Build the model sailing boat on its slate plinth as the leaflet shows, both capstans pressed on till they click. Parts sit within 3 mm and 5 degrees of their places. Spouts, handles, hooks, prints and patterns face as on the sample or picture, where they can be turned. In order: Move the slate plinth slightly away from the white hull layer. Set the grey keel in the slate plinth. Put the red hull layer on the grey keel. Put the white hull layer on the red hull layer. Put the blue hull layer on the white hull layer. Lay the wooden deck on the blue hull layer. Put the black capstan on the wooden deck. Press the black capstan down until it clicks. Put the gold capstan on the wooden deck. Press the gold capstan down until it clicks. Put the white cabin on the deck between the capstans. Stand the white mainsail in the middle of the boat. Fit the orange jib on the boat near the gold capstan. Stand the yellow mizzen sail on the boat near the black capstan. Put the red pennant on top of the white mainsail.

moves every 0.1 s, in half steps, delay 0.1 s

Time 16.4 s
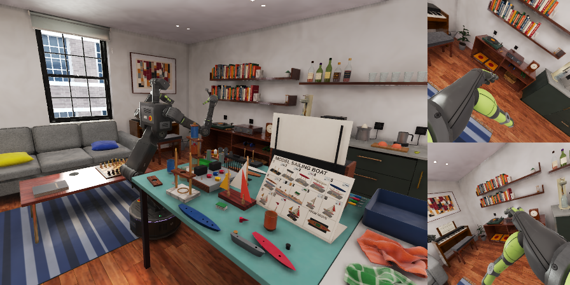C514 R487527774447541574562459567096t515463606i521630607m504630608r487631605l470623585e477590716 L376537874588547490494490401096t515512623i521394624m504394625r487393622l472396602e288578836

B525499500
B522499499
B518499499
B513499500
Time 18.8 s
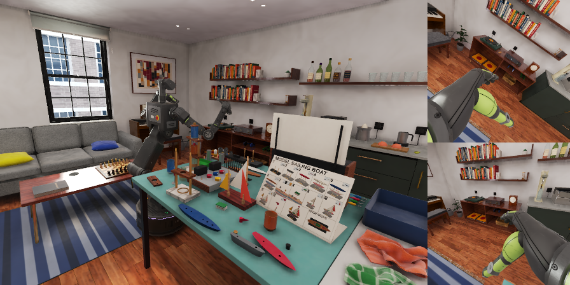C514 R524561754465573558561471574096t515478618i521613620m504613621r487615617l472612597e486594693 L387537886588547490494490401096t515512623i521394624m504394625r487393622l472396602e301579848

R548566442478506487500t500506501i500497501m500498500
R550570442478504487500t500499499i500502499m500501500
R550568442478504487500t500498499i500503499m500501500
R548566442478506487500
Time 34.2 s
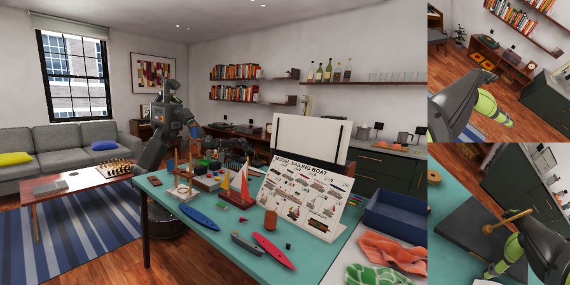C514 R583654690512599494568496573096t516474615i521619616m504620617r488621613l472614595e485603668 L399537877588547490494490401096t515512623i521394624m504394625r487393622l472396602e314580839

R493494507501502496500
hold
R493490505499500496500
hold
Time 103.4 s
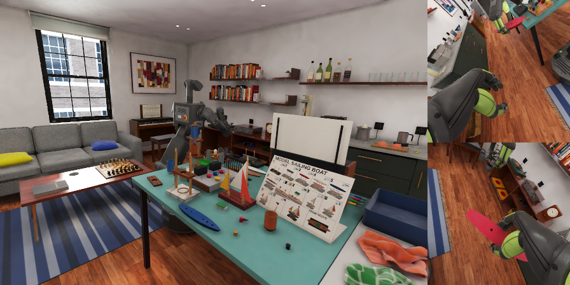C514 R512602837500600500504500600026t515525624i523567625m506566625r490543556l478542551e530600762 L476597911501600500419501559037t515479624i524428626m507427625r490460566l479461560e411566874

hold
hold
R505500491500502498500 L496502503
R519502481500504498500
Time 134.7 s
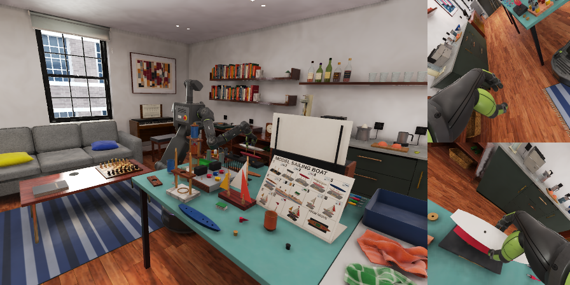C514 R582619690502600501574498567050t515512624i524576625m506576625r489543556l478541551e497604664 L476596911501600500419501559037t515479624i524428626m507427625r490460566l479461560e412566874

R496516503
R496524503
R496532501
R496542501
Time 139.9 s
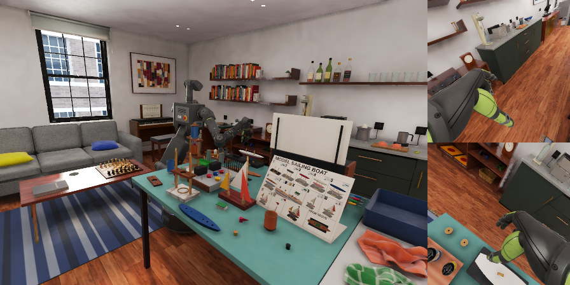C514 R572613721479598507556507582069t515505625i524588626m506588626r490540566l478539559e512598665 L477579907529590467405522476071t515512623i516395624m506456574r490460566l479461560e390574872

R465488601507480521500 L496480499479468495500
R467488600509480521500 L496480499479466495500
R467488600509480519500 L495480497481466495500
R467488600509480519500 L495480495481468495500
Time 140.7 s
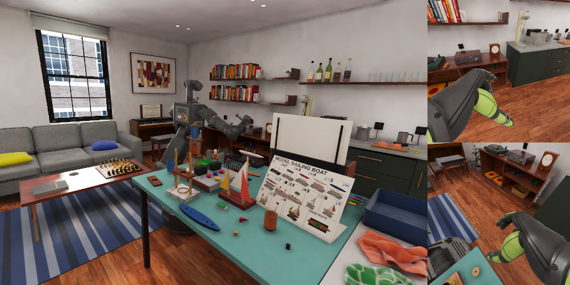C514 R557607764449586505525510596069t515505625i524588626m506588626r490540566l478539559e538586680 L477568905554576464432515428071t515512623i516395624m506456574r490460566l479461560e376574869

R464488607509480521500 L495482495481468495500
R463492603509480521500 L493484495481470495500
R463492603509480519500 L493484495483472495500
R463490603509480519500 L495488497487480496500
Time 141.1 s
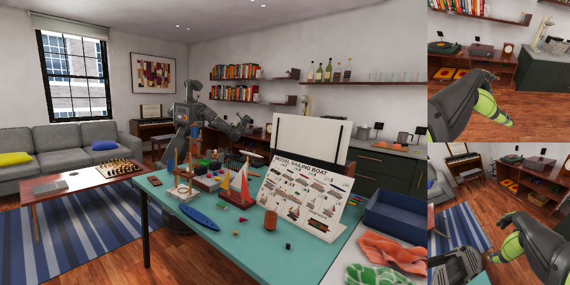C514 R550604786436577501509506599069t515505625i524588626m506588626r490540566l478539559e545595703 L477563903565569468452505413071t515512623i516395624m506456574r490460566l479461560e371572868

R465490601507482519500 L496496499491488497500
R466492594507482517500 L496502501
R470494582506484515500
R477496558506488511500
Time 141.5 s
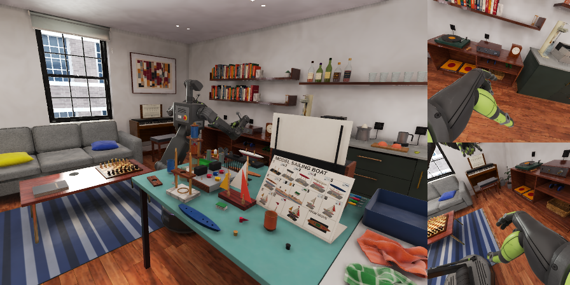C514 R542602807426567494493501600069t515505625i524588626m506588626r490540566l478539559e546597728 L478560903570566472462501408071t515512623i516395624m506456574r490460566l479461560e370571868

R485498535503494506500
R492498515500498502500
hold
hold
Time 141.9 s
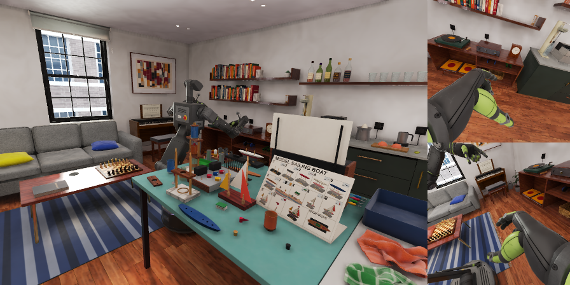C514 R539601816423563491487498599069t515505625i524588626m506588626r490540566l478539559e545597738 L478560903570566472462501408071t515512623i516395624m506456574r490460566l479461560e370571868

R496502501
hold
R496502501500500500500
hold
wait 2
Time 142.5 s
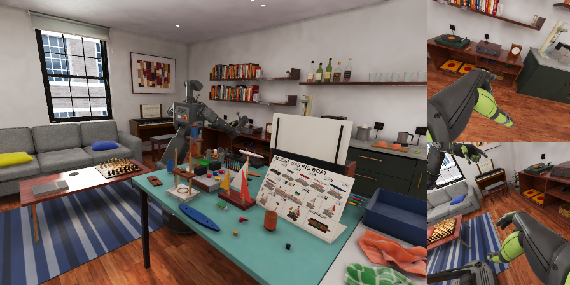C514 R539601816423563491487498599069t515505625i524588626m506588626r490540566l478539559e544597738 L478560903570566472462501408071t515512623i516395624m506456574r490460566l479461560e370571868

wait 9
B499500500
B495501500
B490502500
B484503500
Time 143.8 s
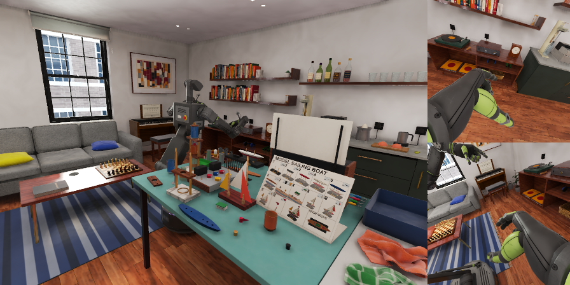C514 R539601816423563491487498599069t515505625i524588626m506588626r490540566l478539559e544597738 L477560903570566472462501408071t515512623i516395624m506456574r490460566l479461560e369571868

B478504501
B473505501
B468506501
B464507500
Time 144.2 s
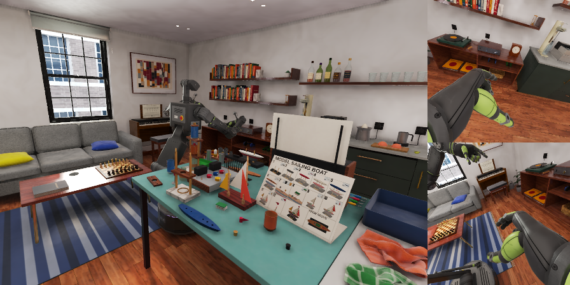C514 R530600809423563491487498599069t515505625i524588626m506588626r490540566l478539559e537597732 L468560896570566472462501408071t515512623i516395624m506456574r490460566l479461560e361571862

B459509501
B455509501
B450510501
B447510501
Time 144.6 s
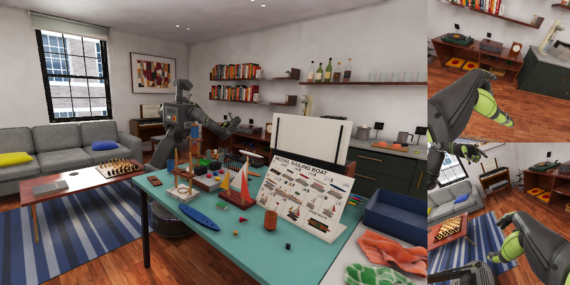C514 R515601799423563491486498599069t515505625i524588626m506588626r490540566l478539559e522597722 L452560885570566472462501408071t515512623i516395624m506456574r490460566l479461560e347571851

B443511501
B440512501
B437512501
B434513502
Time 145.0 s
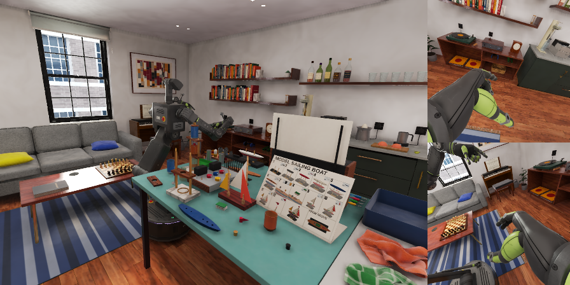C514 R494601784423563491486498599069t515505625i524588626m506588626r490540566l478539559e502597707 L431560870570566472462501407071t515512623i516395624m506456574r490460566l479461560e326571836

B432513502
B430514501
B428514501
B429514501
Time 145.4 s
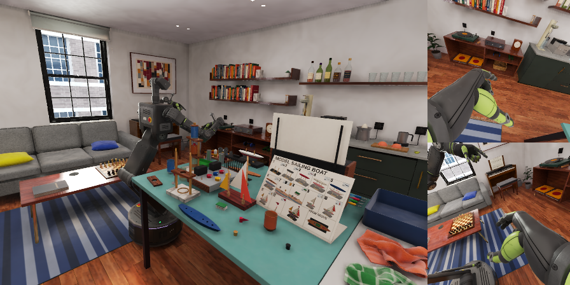C514 R469601766423563490486498599069t515505625i524588626m506588626r490540566l478539559e478597690 L406560851570566472463501407071t515512623i516395624m506456574r490460566l479461560e302571818

B428514502
B428514502
B428514502
B428514501
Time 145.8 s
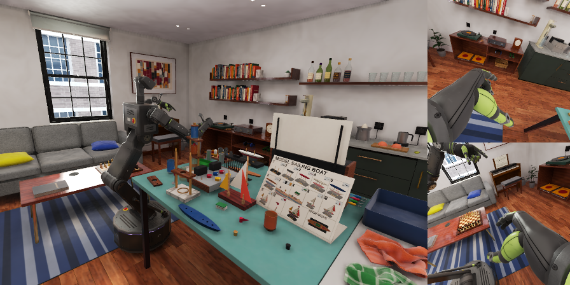C514 R443600747423563490485498599069t515505625i524588626m506588626r490540566l478539559e452597671 L379560832570566473463501407071t515512623i516395624m506456574r490460566l479461560e276571798

B428514501
B431513501
B432513502
B435512501
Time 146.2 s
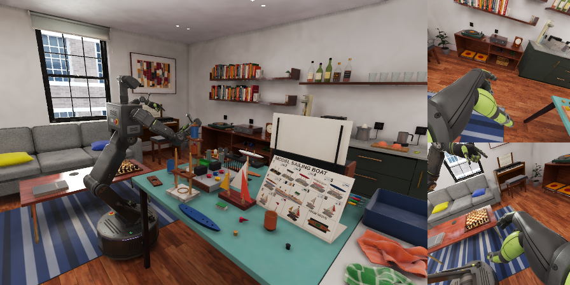C514 R417600728423563490485498599069t515505625i524588626m506588626r490540566l478539559e427597652 L354560813570566473464501407071t515512623i516395624m506456574r490460566l479461560e250571779

B437512501
B441512501
B444511502
B448510501
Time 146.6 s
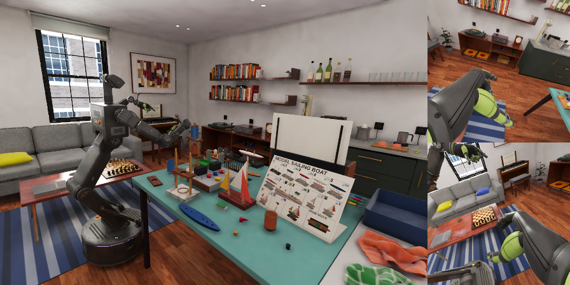C514 R396600712423563489484498599069t515505625i524588626m506588626r490540566l478539559e405597636 L332560797570566473464501407071t515512623i516395624m506456574r490460566l479461560e228571761

B452509501
B456509501
B461508501
B466507500
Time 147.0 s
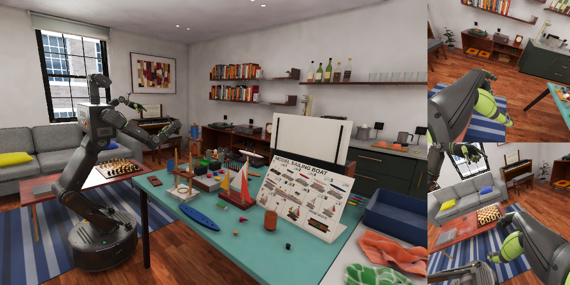C514 R379600699423563489484498599069t515505625i524588626m506588626r490540566l478539559e388597623 L315560784571566474464501407071t515512623i516395624m506456574r490460566l479461560e210571748

B470506500
B475505501
B480503501
B485502500
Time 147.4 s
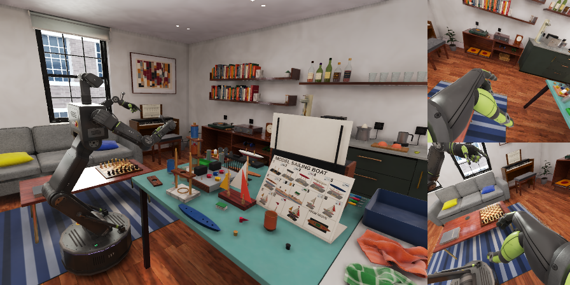C514 R369600692423563489484498599069t515505625i524588626m506588626r490540566l478539559e377597615 L304560776571566474464501407071t515512623i516395624m506456574r490460566l479461560e199571739

B491502500
hold
B497497494
B492492483
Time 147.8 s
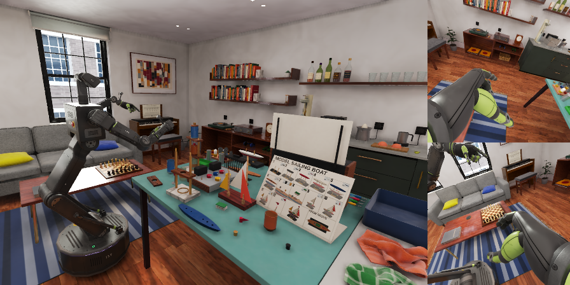C514 R366600689423563489484498599069t515505625i524588626m506588626r490540566l478539559e374597612 L302560774571566474464501407071t515512623i516395624m506456574r490460566l479461560e195571736

B485487471
B479482461
B473476451
B467472441
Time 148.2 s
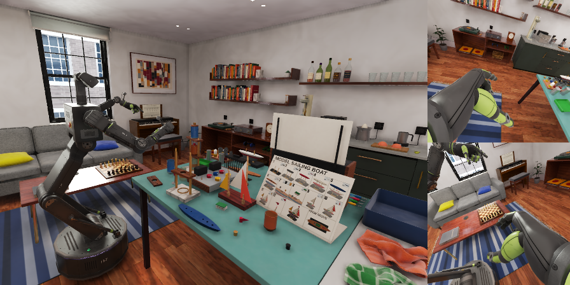C514 R372601670422563496493498600069t515505625i524588626m506588626r490540566l478539559e373597595 L317560760568566467455501411071t515512623i516395624m506456574r490460566l479461560e204571733

B463470434
B461469429
B459467425
B458466423
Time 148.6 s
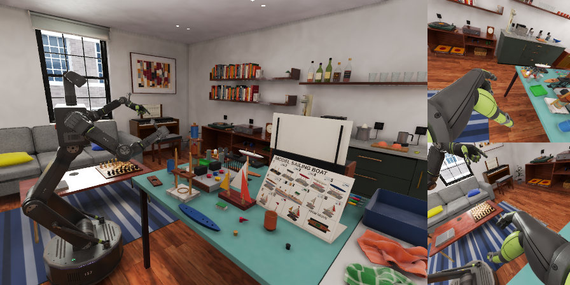C514 R378601625423563512514498599069t515505625i524588626m506588626r490540566l478539559e364597554 L342560725559566454438501421071t515512623i516395624m506456574r490460566l479461560e226571722

B457466422
B458466424
B460468428
B463470433
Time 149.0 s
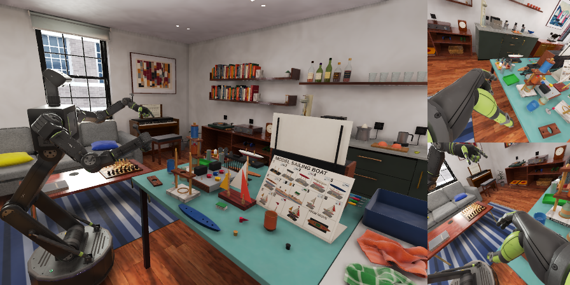C514 R374601574428563530537498593069t515505625i524588626m506588626r490540566l478539559e343597508 L362560680547566441422501438071t515512623i516395624m506456574r490460566l479461560e248571704

B467474440
B471476448
B477480457
B483484468
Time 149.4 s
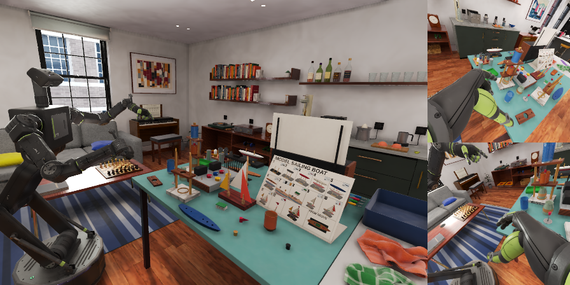C514 R363601538435563542552498585069t515505625i524588626m506588626r490540566l478539559e318598473 L369560644536566434412501453071t515512623i516395624m506456574r490460566l479461560e262570687

B490490480
B496496492
L500508512
hold
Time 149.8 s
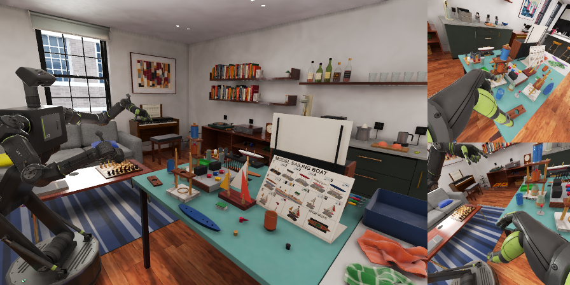C514 R359601527437563545557498582069t515505625i524588626m506588626r490540566l478539559e308597463 L371560633532566432410501457071t515512623i516395624m506456574r490460566l479461560e267570679

hold
hold
hold
hold
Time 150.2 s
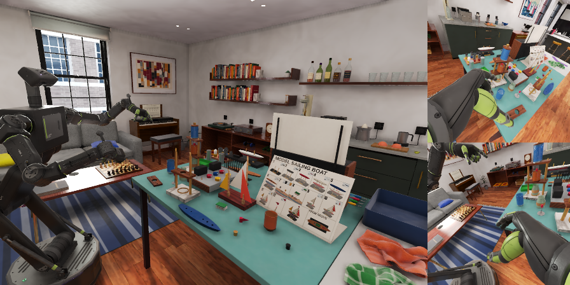C514 R358601527437563545557498582069t515505625i524588626m506588626r490540566l478539559e308598463 L370560633532566432410501457071t515512623i516395624m506456574r490460566l479461560e266570680

R497500505
hold
hold
R494500501 L494500501500500500500
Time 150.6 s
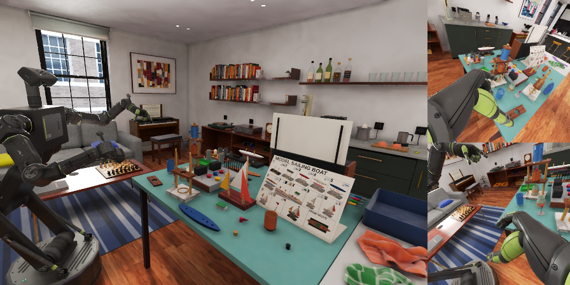C514 R358601528437563545557498582069t515505625i524588626m506588626r490540566l478539559e307598463 L371560633532566432410501457071t515512623i516395624m506456574r490460566l479461560e266570680

hold
hold
hold
hold
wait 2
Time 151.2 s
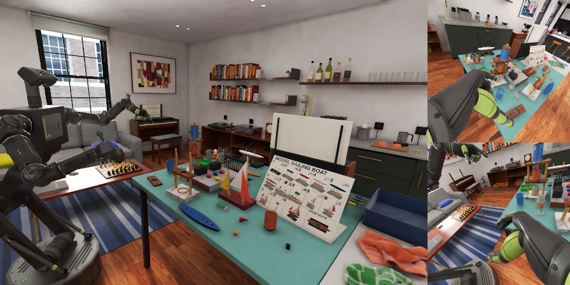C514 R358601527437563545557498582069t515505625i524588626m506588626r490540566l478539559e307598463 L370560633532566432410501457071t515512623i516395624m506456574r490460566l479461560e267570680

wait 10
B501499500
B503497499
B507494498
B511490497
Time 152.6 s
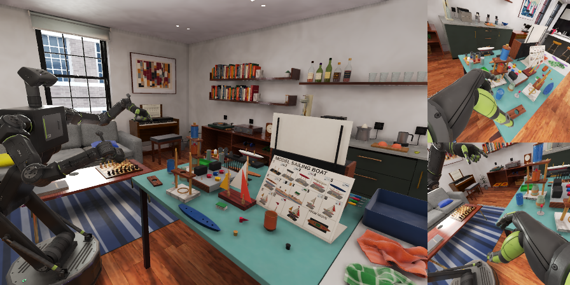C514 R359600527437563545557498582069t515505625i524588626m506588626r490540566l478539559e308598462 L371560632532566432409501458071t515512623i516395624m506456574r490460566l479461560e267570679

B515486497
B519483496
B523480495
B526476494
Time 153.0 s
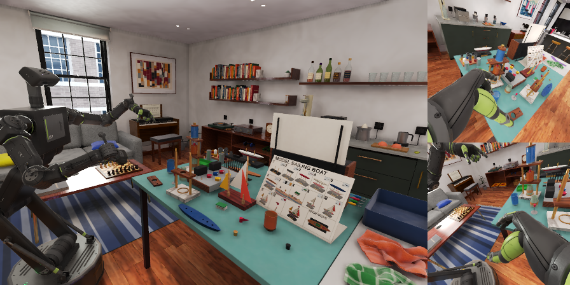C514 R367601519437563546558498582069t515505625i524588626m506588626r490540566l478539559e314597457 L380560624531566432409501459071t515512623i516395624m506456574r490460566l479461560e276570674

B529473493
B533471492
B536468492
B539465491
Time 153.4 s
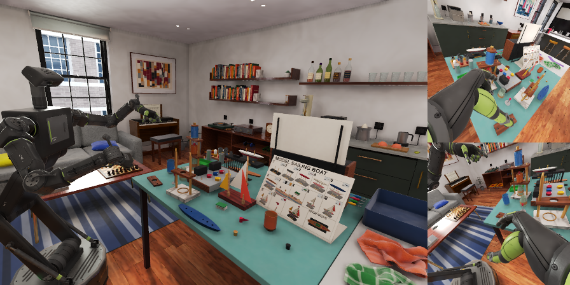C514 R380601506438563547559498580069t515505625i524588626m506588626r490540566l478539559e325598445 L395560611530566431408501461071t515512623i516395624m506456574r490460566l479461560e292570663

B541463490
B544460489
L516502483 B547457489
B549455489
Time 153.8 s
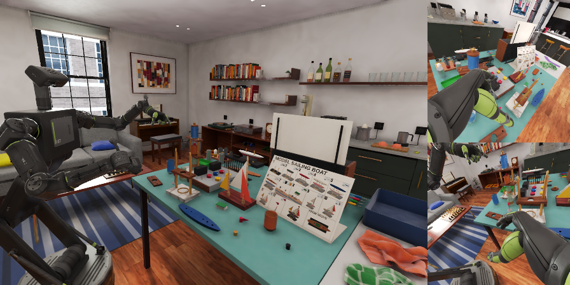C514 R398601487440563549562498579069t515505625i524588626m506588626r490540566l478539559e342597428 L417561592528566430407500463071t515512623i516395624m506456574r490460566l479461560e318571644

B551454489
B552453488
B552452488
B553451487
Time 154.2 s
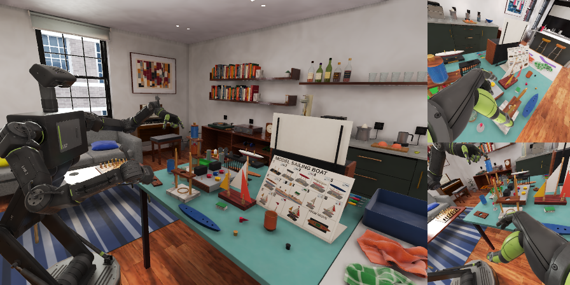C514 R420601463442563551565498576069t515505625i524588626m506588626r490540566l478539559e362597407 L443561567525566429406500467071t515512623i516395624m506456574r490460566l479461560e345571624

B554450487
B556450487
B555450488
B555450487
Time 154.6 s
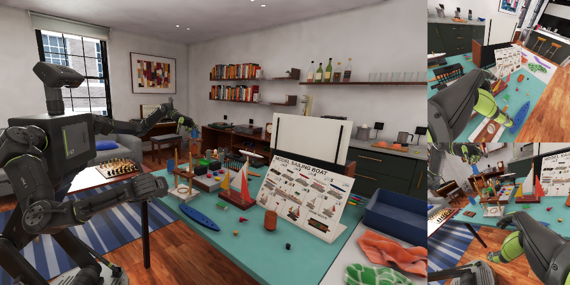C514 R442601436443563553567498574069t515505625i524588626m506588626r490540566l478539559e381597382 L469561539523566428405500470071t515512623i516395624m506456574r490460566l479461560e373571600

B554451487
B553452488
B552452488
B552453488
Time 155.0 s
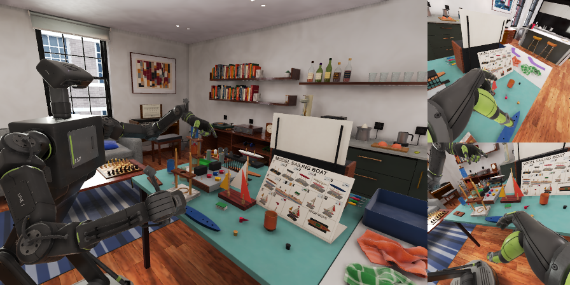C514 R463601409445563555570498571069t515505625i524588626m506588626r490540566l478539559e400597358 L493561511520566427403500474071t515512623i516395624m506456574r490460566l479461560e400571575

B550454488
B547457489
B546458490
B544461490
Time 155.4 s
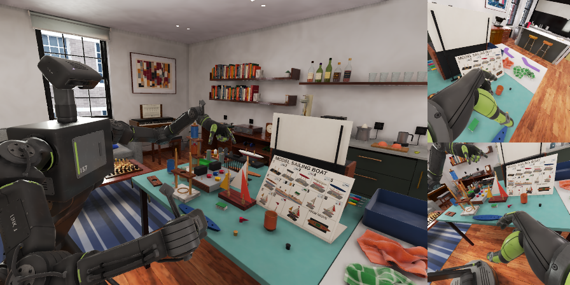C514 R481601383447563557573498569069t515505625i524588626m506588626r490540566l478539559e417597334 L515561484517566427403500477071t515512623i516395624m506456574r490460566l479461560e425571551

B541462490
B538465491
B536468492
B532471493
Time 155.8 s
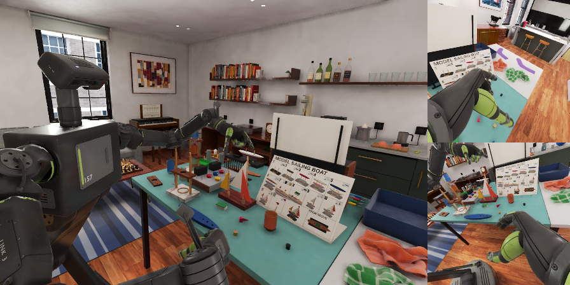C514 R495601362449563559575498567069t515505625i524588626m506588626r490540566l478539559e430597314 L532561462515566426402500480071t515512623i516395624m506456574r490460566l479461560e444571531

B529474493
B525478494
B522480495
B518484496
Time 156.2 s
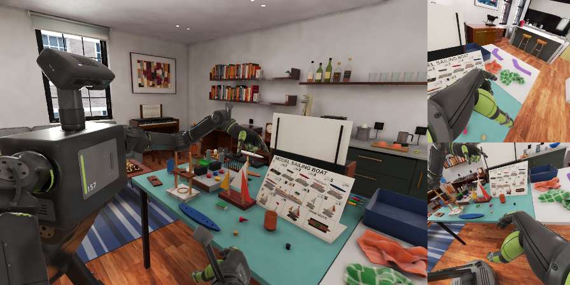C514 R504601347450563560576498565069t515505625i524588626m506588626r490540566l478539559e439597299 L543561446514566426402500482071t515512623i516395624m506456574r490460566l479461560e457571516

B514487497
L496498503 B510491498
B506494499
hold
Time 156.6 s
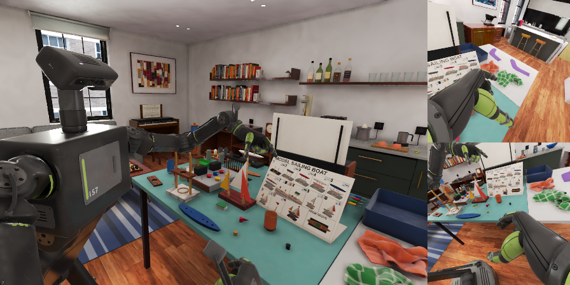C514 R509601340451563560576498564069t515505625i524588626m506588626r490540566l478539559e443597292 L548561439513566426401500483071t515512623i516395624m506456574r490460566l479461560e464571509

hold
hold
hold
hold
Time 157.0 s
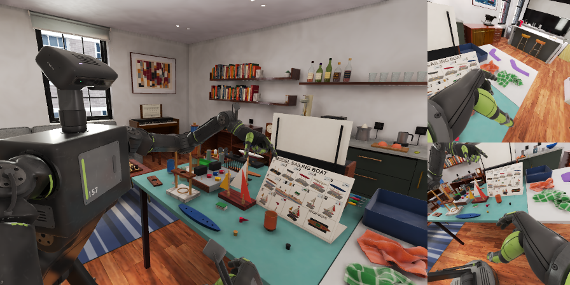C514 R508601340451563560576498564069t515505625i524588626m506588626r490540566l478539559e444597291 L548561439513566426401500483071t515512623i516395624m506456574r490460566l479461560e464571508

hold
hold
hold
hold
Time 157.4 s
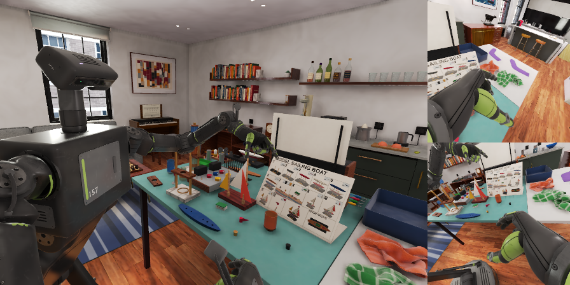C514 R509601340451563560576498564069t515505625i524588626m506588626r490540566l478539559e444597291 L549561439513566426401500483071t515512623i516395624m506456574r490460566l479461560e465571508

hold
hold
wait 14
L500508498500496500500t500494501i499505501
L504522497500490500500t500484501i499518502
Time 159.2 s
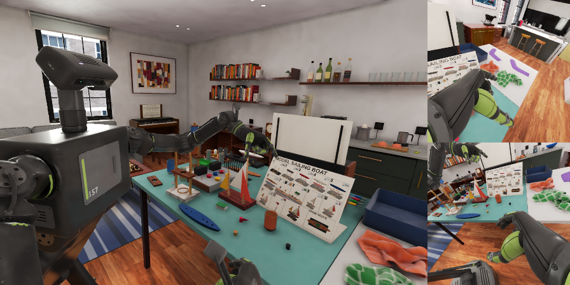C514 R509601340451563560576498564069t515505625i524588626m506588626r490540566l478539559e444597291 L548561439513566426401500483071t515512623i516395624m506456574r490460566l479461560e465571508

L510546496502482500500
L516566496502476502500t500488500i500514500
L519582495500470502500t500487500i501511500
L521590495500466502500t500485500i500512500
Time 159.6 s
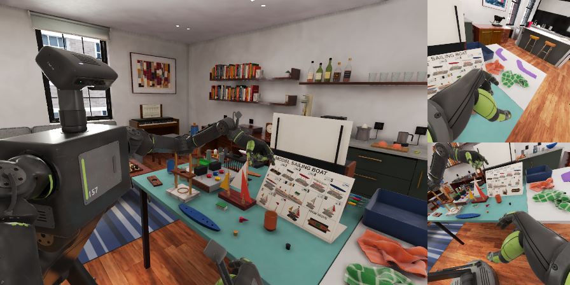C514 R509601340451563560576498564069t515505625i524588626m506588626r490540566l478539559e444597291 L551571438522567429404500471047t515496624i515413625m506456574r490460566l479461560e463574508

L523594494502464502500t500486500i500512500
L525594492502462502500t500489500i500510500
L525590492502464500500t500493500i500505500
L525592494502464500500t500499500i500504500
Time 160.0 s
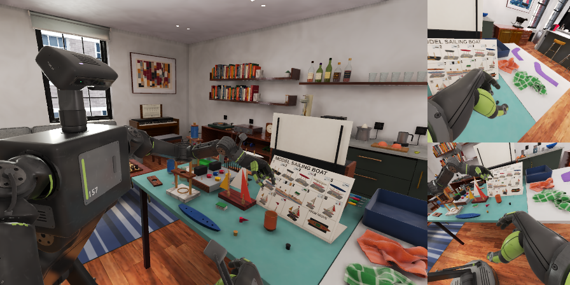C514 R509601340451563560576498564069t515505625i524588626m506588626r490540566l478539559e444597291 L558591438539568437415499447024t515481624i515426625m506456574r490460566l479461560e464584503

L525594494502462502500i500501500e514554447
L525594494502462502500t500497499i500506499r500500499l500500499e515550443
L525592494504464501500t500498500i500501500l499500500
L525590494504464501500t500495499i500505499l500500499
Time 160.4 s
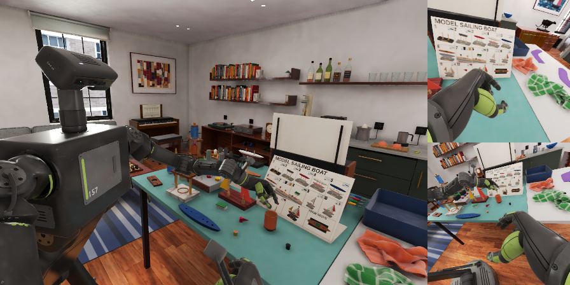C514 R509601340451563560576498564069t515505625i524588626m506588626r490540566l478539559e444597291 L564612437553569451433499426020t515479624i515429625m506456574r490460566l479461560e466596492

L525594492502462502500t500501500i500499500l500500501
L525590492502464500500t500501500r500500501e516536421
L525584492502470500500e519524426
L525572494502478500500e518514432
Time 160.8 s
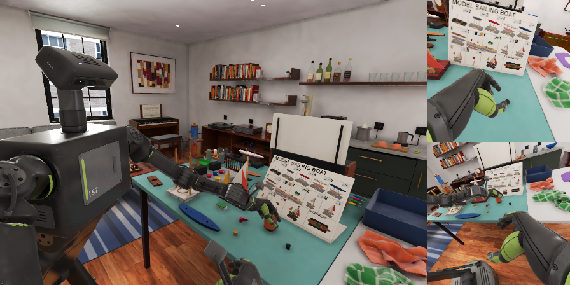C514 R509601340451563560576498564069t515505625i524588626m506588626r490540566l478539559e444597291 L571633436564570468455500411017t515476624i516431625m506456574r490460566l479461560e469606476

L521550495500488500500
L514528496500496500500
L504512499
L500502500
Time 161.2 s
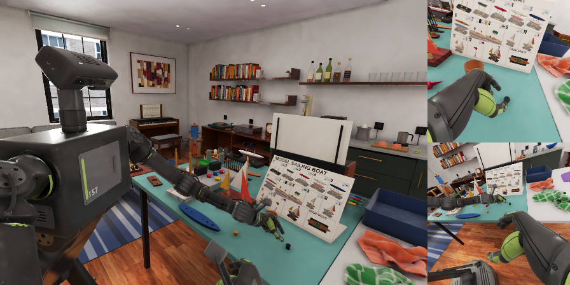C514 R509601340451563560576498564069t515505625i524588626m506588626r490540566l478539559e444597291 L576645435566570475465500407018t515477624i516430625m506456574r490460566l479461560e471608466

hold
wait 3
L498496500
L500494502
hold
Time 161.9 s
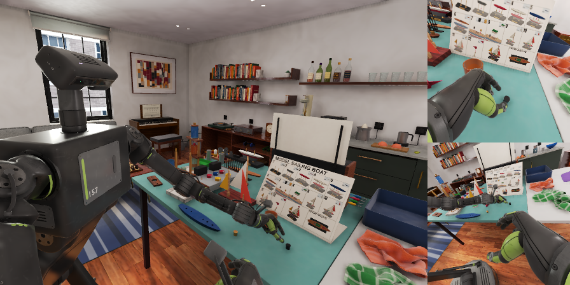C514 R509601340451563560576498564069t515505625i524588626m506588626r490540566l478539559e444597291 L576646435566570475464500407018t515477624i516430625m506456574r490460566l479461560e471608466

L500496502
hold
hold
L504506499
